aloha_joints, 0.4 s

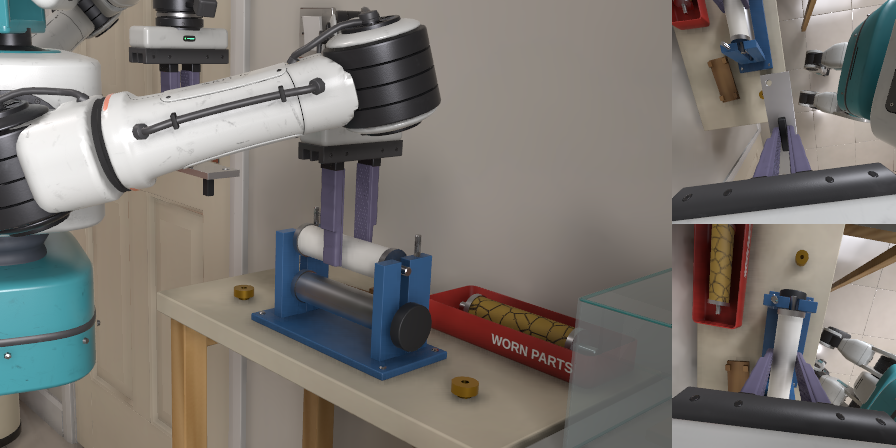R joints 107 25 -92 96 -74 94 -35, 441 -80 933, 0 0 -100, -96 -28 0, 39. L joints 129 46 -89 121 129 -100 5, 299 166 1031, 0 0 -100, -96 -27 0, 13. Torso joints 256. Base. Camera -11 -968 1201, 43 87 -23, 90 -43 3
[2.250, 0.806, -1.547, 2.120, 2.247, -1.746, 0.088, 0.10, 1.872, 0.442, -1.600, 1.677, -1.289, 1.643, -0.610, 0.31, 0.256, 0.000, 0.000, 0.000]

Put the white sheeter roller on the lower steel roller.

[2.253, 0.805, -1.545, 2.118, 2.249, -1.748, 0.088, 0.00, 1.847, 0.447, -1.623, 1.700, -1.316, 1.607, -0.600, 0.44, 0.256, 0.000, 0.000, 0.000]
